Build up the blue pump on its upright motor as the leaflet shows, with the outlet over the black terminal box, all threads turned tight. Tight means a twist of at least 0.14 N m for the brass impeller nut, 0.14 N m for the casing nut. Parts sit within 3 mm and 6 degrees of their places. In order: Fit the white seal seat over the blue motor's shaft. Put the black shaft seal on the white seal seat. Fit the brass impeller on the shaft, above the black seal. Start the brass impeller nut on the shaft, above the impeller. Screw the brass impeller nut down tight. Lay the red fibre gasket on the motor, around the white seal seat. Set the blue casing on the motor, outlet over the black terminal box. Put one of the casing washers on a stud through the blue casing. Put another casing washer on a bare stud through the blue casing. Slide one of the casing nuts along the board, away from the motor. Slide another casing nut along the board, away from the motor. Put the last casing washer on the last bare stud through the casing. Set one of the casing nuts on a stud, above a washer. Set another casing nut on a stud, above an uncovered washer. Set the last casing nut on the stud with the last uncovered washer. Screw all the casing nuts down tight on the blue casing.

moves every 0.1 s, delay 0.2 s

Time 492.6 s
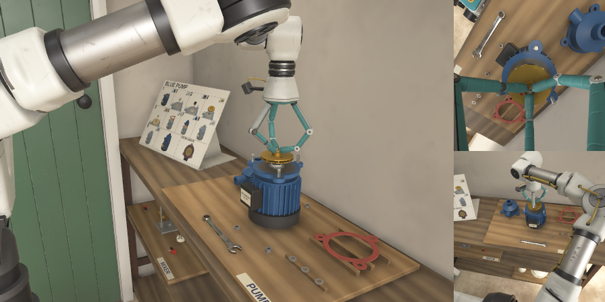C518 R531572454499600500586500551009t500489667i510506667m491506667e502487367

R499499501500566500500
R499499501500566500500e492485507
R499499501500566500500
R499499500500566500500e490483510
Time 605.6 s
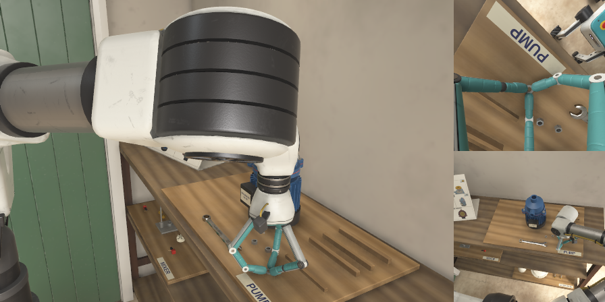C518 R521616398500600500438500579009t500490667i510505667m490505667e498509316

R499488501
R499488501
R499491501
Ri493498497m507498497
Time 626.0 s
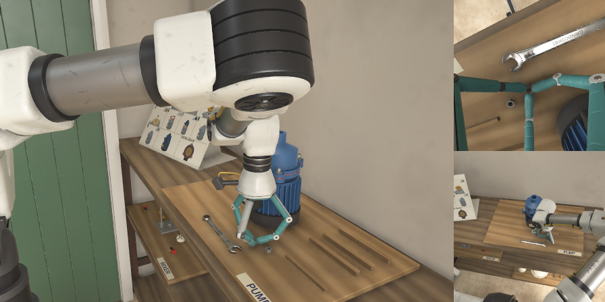C518 R516616423500600500544500590009t500488666i510505667m491505667e505503341

R499445503498496500500e492473496
R499435505497494500500e490467499
R499427509496491499500e489463506
R498423513495489499500e489464512
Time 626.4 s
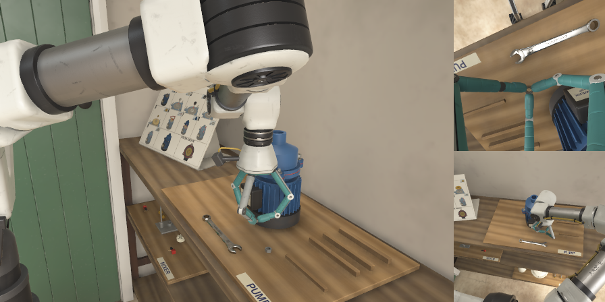C518 R516600424500600499541501591009t500488666i509505667m491505667e503497339

R498423520495488500500e490466522
R499426529494488500500
R500436544494488500500
R500449557494488500500
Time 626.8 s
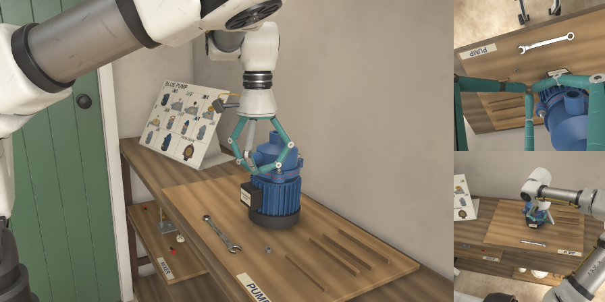C518 R516573429501600494529505596009t500488666i509505667m491505667e499483343

R500472567495489500500e495493576
R500495569495490500500e495505576
R499519556496491500500e498516562
R499535537498493500500e502522541
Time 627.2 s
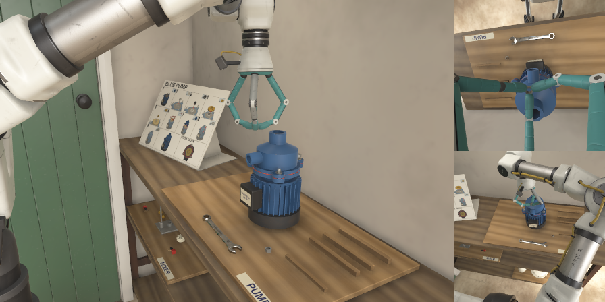C518 R517557449502599488514512598009t500488666i509505667m491505667e497476365

R500539517499496500500
R500532506
R499518501
R498508500
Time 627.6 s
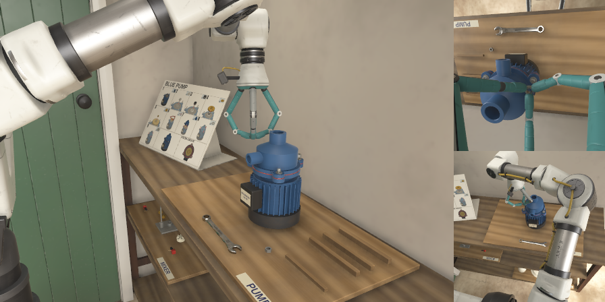C518 R517568462503599484507516599009t500488666i509505667m491505667e497482383

hold
hold
hold
R498503502500499499500
R498507502
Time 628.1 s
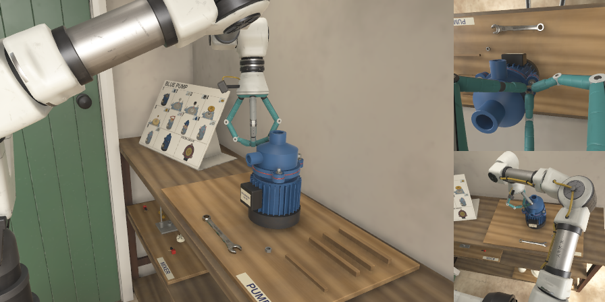C518 R517572462503599484506515599009t500488666i509505667m491505667e498485384

R498510502
R498511501m503497498
R499510501
R499509501
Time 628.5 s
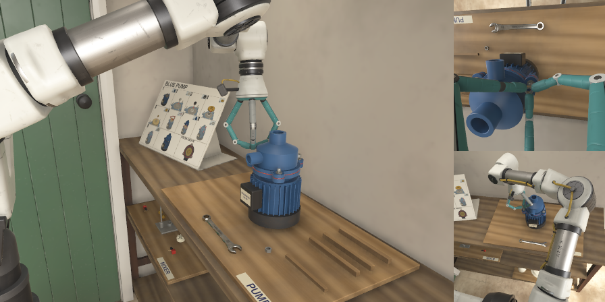C518 R517574462504599484506515599009t500488666i509505667m491505667e498486384

hold
R498502500
hold
hold
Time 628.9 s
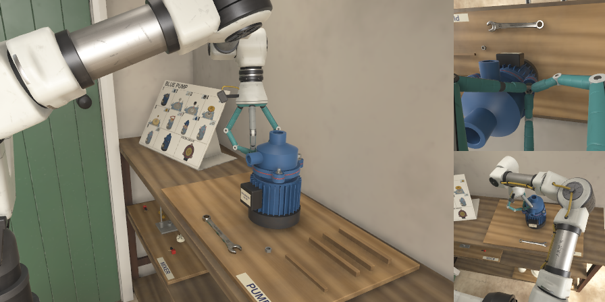C518 R517578462504599484506515599009t500488666i509505667m490504667e499487385

Rm505499498
Rt500502500m504499498
Rt500499501i500500499m502500499
Rt500495502i504502500m497502500
Rt500492502i507504501m494504501
Rt500493502m494504501
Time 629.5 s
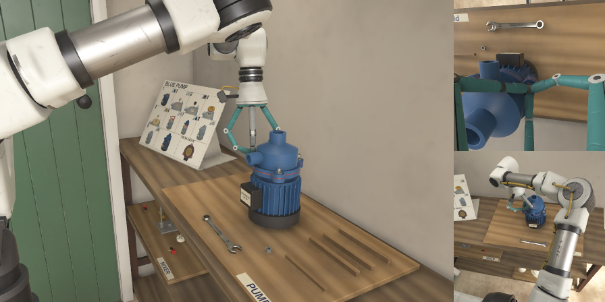C518 R517578462504599484506515599008t500490665i509505666m491505667e499487384

hold
hold
hold
R499487501499500500500
R499474500e495489502
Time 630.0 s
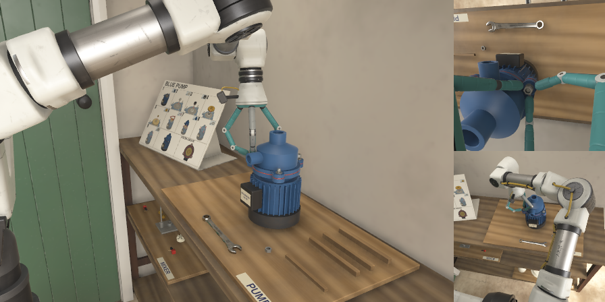C518 R517578462504599484506515599023t500482667i515509667m484509667e499488384

R499458499e492481498
R499450494501500500500e493478491
R501452475502501501500e498479470
R504463454503501501500e502482448
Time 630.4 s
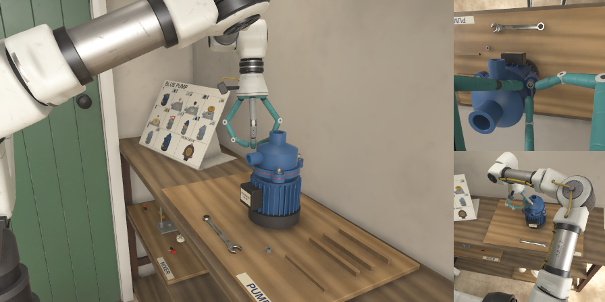C518 R517570462504599484506516599023t500482667i515509667m484509667e497484384

R506485437503501501500
R507507429504501501500
R507525429504501501500e507515423
R507535433504501501500e504521427
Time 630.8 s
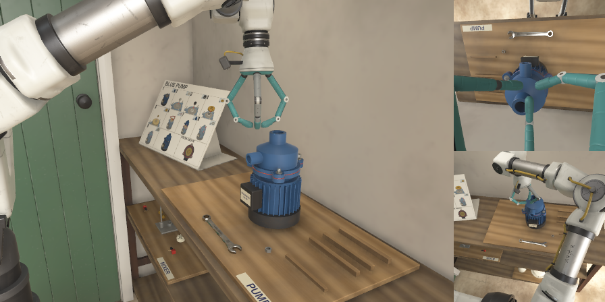C518 R519557448503599487507513599023t500482667i515509667m484509667e497477368

R504546442504502501500e502526437
R503557454504502501500e503533449
R501565472504501501500e505535466
R500568487504501501500e508536483
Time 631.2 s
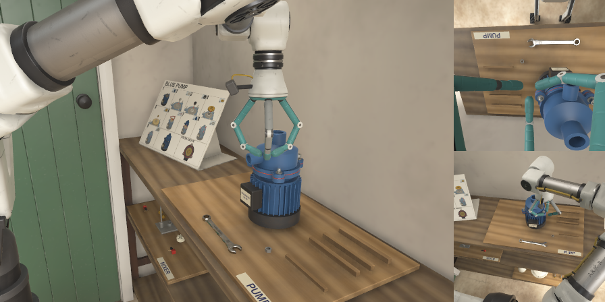C518 R521569424502600493508507599023t500482667i515509667m484509667e499483340

R499564496e509534493
R499556499502501500500e508529498
R498544500502500500500e506522500
R498532500
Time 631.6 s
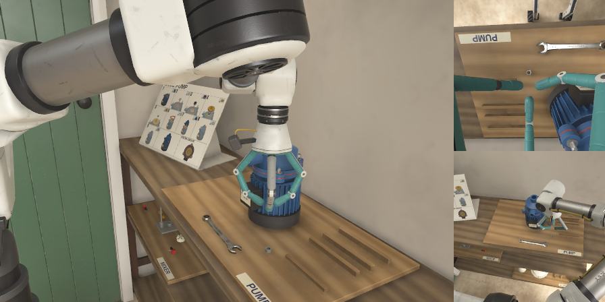C518 R522593416500600498510502600023t500482667i515509667m484509667e501496332

R498518500
hold
hold
hold
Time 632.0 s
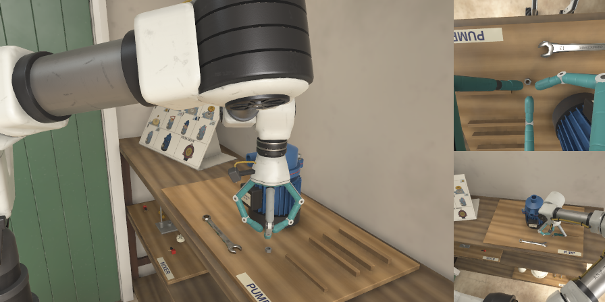C518 R522607416500600499510501600023t500482667i515509667m484509667e503502333

R500503500
R501507499500501500500
R501512499500502500500
R501514500
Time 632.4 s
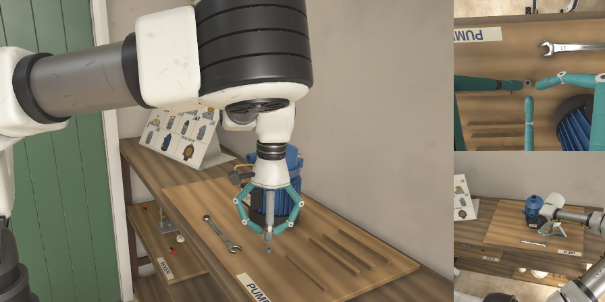C518 R522608416500600500510500600023t500482667i515509667m484509667e503502333

R500516500
R499515500
R499512500
R499509501
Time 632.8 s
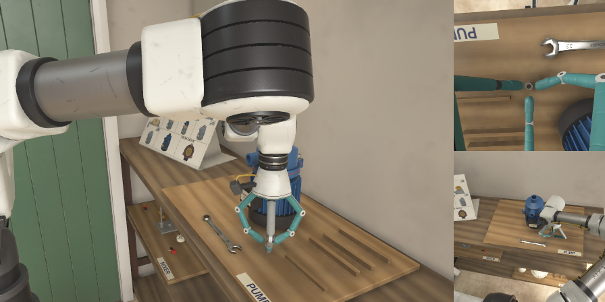C518 R523614416500600500511500599023t500482667i515509667m484509667e504505333

R499504501
hold
Rt500500501
Rt500504501i496498500m504498500
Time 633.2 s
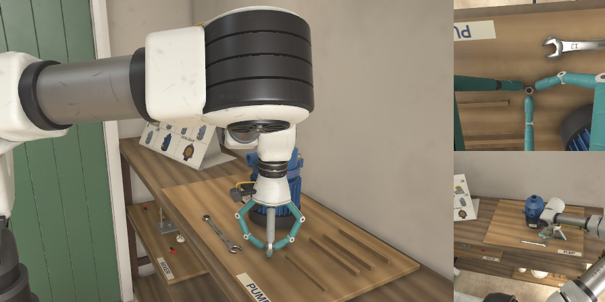C518 R523617416500600500511500599023t500482667i515509667m484509667e504507334

hold
Rt500504500i496498500m504497500
Rt500504500i496498500m504497500
Rt500504500i496498500m504498500
Rt500499501i500500501m501500500
